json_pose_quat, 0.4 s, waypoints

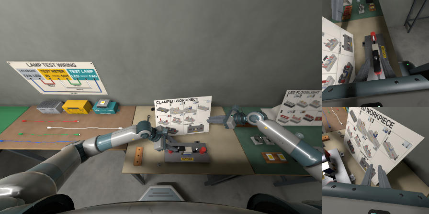R 573 -350 166, 46 55 -70, 77 -64 0, 20. L 401 -90 130, -1 -65 -76, -100 1 0, 42. Base. Head 0 48. Camera 133 -3 793, 67 0 -75, 0 -100 0
{"right": {"position": [0.573, -0.350, 0.166], "rotation": [0.165, -0.836, -0.389, -0.349], "gripper": 0.020}, "left": {"position": [0.401, -0.090, 0.130], "rotation": [0.249, 0.659, -0.666, 0.245], "gripper": 0.042}, "base": [0.000, 0.000, 0.000], "head": [-0.003, 0.838]}

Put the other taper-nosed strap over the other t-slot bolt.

{"right": {"rotation": [0.164, -0.836, -0.389, -0.349]}, "left": {"position": [0.478, 0.030, 0.165], "rotation": [0.242, 0.699, -0.614, 0.277]}}
